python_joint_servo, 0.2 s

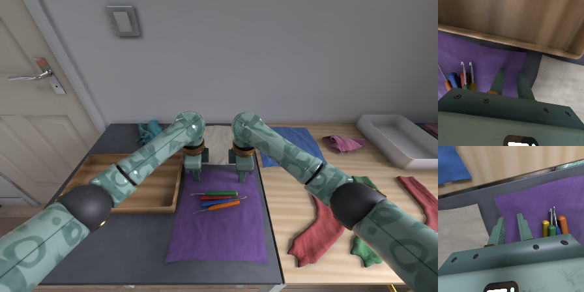R joints 70 10 -57 71 95 -127 1, 579 -76 15, 1 -1 -100, -100 -1 -1, 26. L joints 69 8 -53 69 92 -127 0, 586 76 13, 1 -1 -100, 100 0 1, 26. Torso joints 241. Base. Head 0 42. Camera 192 0 501, 74 0 -67, 0 -100 0
right.servo_j([1.218, 0.170, -0.988, 1.239, 1.650, -2.209, 0.025])
right.gripper.move(0.026)
left.servo_j([1.197, 0.141, -0.924, 1.200, 1.605, -2.218, -0.008])
left.gripper.move(0.026)
torso.move(0.241)
base.move(0.000, 0.000, 0.000)
head.move(-0.002, 0.733)

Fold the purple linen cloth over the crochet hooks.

right.servo_j([1.215, 0.167, -0.987, 1.230, 1.639, -2.199, 0.013])
left.servo_j([1.192, 0.140, -0.925, 1.197, 1.596, -2.209, -0.016])
